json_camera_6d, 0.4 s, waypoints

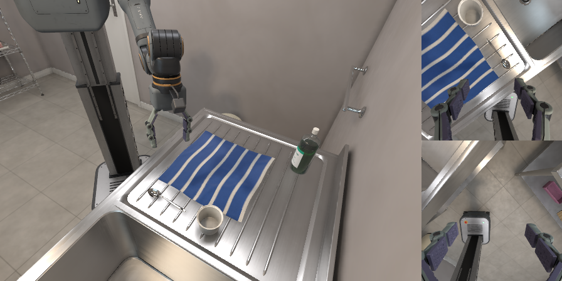R -558 59 426, -5 74 67, -96 15 -24, 106. L -107 -4 596, -5 85 52, -90 19 -39, 76. Camera 601, 5 -74 -67
{"right": {"position": [-0.558, 0.059, 0.426], "rotation": [0.277, 0.653, -0.705, -0.960, 0.150, -0.239], "gripper": 0.106}, "left": {"position": [-0.107, -0.004, 0.596], "rotation": [0.431, 0.487, -0.759, -0.901, 0.187, -0.391], "gripper": 0.076}}

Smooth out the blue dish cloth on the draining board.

{"right": {"position": [-0.557, 0.059, 0.426], "rotation": [0.277, 0.651, -0.707, -0.959, 0.149, -0.239], "gripper": 0.106}, "left": {"position": [-0.057, -0.038, 0.692], "rotation": [0.646, 0.371, -0.667, -0.762, 0.256, -0.595], "gripper": 0.052}}
